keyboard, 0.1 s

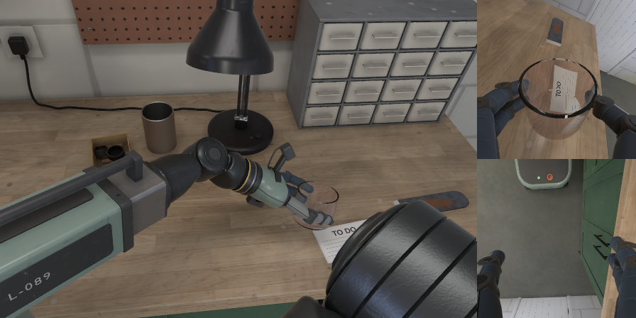R 80 386 67, 0 100 0, -12 0 99, 126, tips 0 -75 146, 12 74 147, -12 74 147. L 166 559 446, 83 55 9, 28 -27 -92, 71, tips 0 46 146, 12 -42 146, -12 -44 146. Camera 1547, 3 70 71, 100 -4 0

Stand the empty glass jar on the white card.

L> d13 f3 s5 i3 e2 l1 x15
